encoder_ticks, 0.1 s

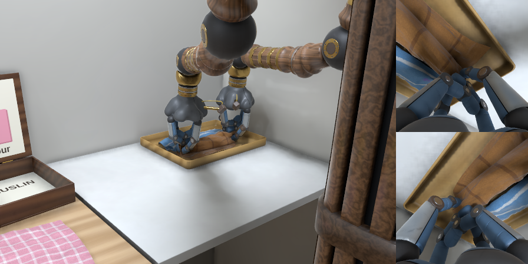R joints 3 11 5 74 0 -81 -9, 633 -309 30, 7 0 -100, 100 1 7, 3, tips 0 -14 178, -25 0 112, 0 8 177, 16 0 148. L joints -43 26 19 54 -10 -75 29, 631 -94 29, 7 0 -100, -100 -1 -7, 1, tips 0 7 176, -25 0 113, 0 -14 180, 16 0 148. Torso joints 623. Camera -353 691 516, 72 -62 -32, -64 -77 3
2085,2173,2103,2894,2044,1126,1947,3,0,-14,178,-25,0,112,0,8,177,16,0,148,1563,2342,2261,2660,1933,1197,2374,1,0,7,176,-25,0,113,0,-14,180,16,0,148,623

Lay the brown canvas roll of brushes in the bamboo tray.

2085,2173,2103,2891,2044,1128,1947,0,0,-7,175,-26,0,113,3,-5,169,19,0,145,1563,2342,2261,2660,1933,1197,2374,1,0,7,175,-26,0,114,0,-8,176,20,0,144,622
